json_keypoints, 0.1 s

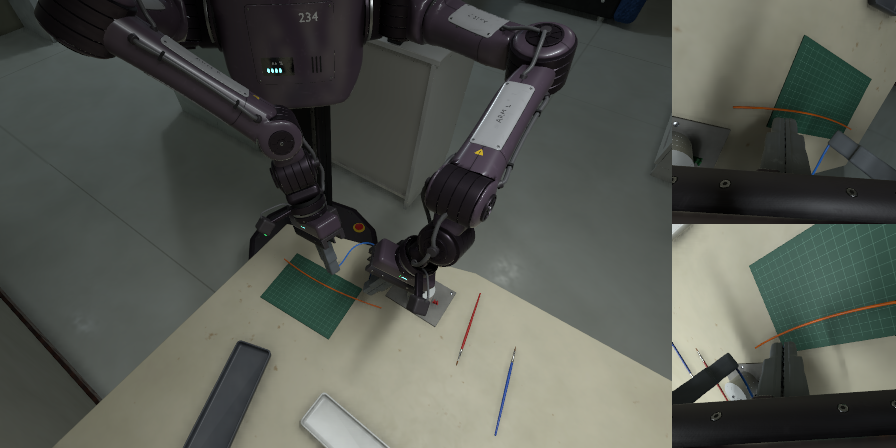R 475 41 859, 40 28 -87, -73 -48 -49, 0. L 528 111 860, -14 -46 -88, -25 -84 48, 0. Base. Camera 887 17 1510, -62 5 -78, 8 100 0
{"right": {"points": [426.6, 8.0, 963.7, 482.4, 46.0, 863.9, 467.5, 36.2, 853.9]}, "left": {"points": [544.4, 166.0, 964.8, 525.4, 102.2, 864.5, 530.4, 118.9, 854.9]}, "base": [0.0, 0.0, 0.000]}

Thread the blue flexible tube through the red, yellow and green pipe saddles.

{"right": {"points": [427.8, 14.7, 963.0, 483.2, 52.1, 862.9, 468.7, 42.4, 853.2]}, "left": {"points": [545.7, 173.0, 962.7, 526.5, 108.4, 862.9, 531.5, 125.1, 853.2]}, "base": [12.2, 43.9, -0.026]}
